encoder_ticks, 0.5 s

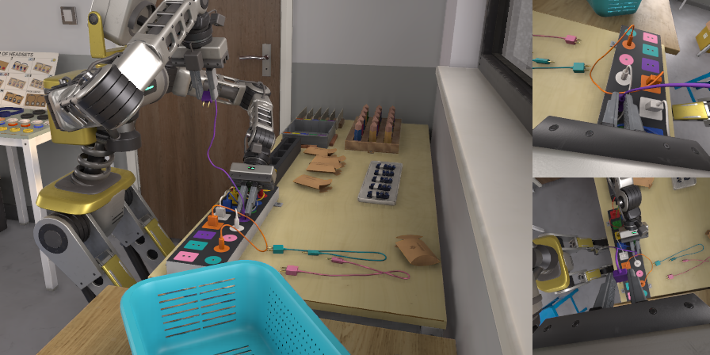R joints 105 46 -61 118 -57 99 -5, 308 -108 1105, 1 34 -94, 100 -3 0, 22. L joints 71 35 -95 108 -88 34 -30, 372 -48 808, -2 -76 -65, -100 3 0, 11. Torso joints 334. Base. Camera 699 -1176 1320, -22 91 -34, 97 23 0
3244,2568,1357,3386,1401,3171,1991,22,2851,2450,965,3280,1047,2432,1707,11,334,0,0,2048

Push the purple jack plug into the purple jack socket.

3245,2567,1357,3386,1401,3171,1992,0,2867,2444,963,3285,1033,2454,1741,22,334,0,0,2048
